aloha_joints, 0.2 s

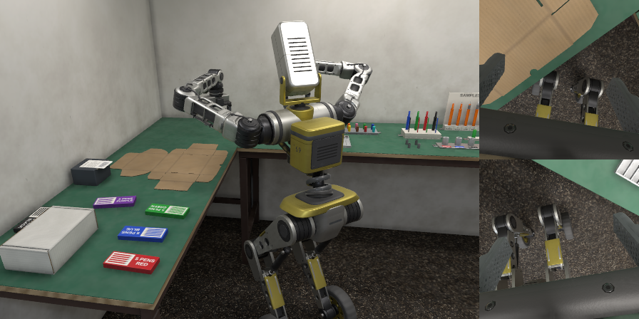R joints 132 55 -105 118 -60 97 -118, 341 -213 979, 0 0 -100, 0 -100 0, 110. L joints 111 31 -96 85 108 -97 54, 481 141 946, 0 0 -100, 0 -100 0, 110. Torso joints 267. Base. Camera -1036 827 1432, 82 -43 -38, -48 -88 -3
[1.941, 0.546, -1.678, 1.481, 1.878, -1.684, 0.936, 1.00, 2.307, 0.961, -1.830, 2.059, -1.044, 1.692, -2.066, 1.00, 0.267, 0.000, 0.000, 0.000]

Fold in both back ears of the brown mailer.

[1.941, 0.546, -1.678, 1.481, 1.878, -1.685, 0.936, 1.00, 2.307, 0.960, -1.830, 2.058, -1.043, 1.692, -2.066, 1.00, 0.267, 0.053, 0.000, 0.019]
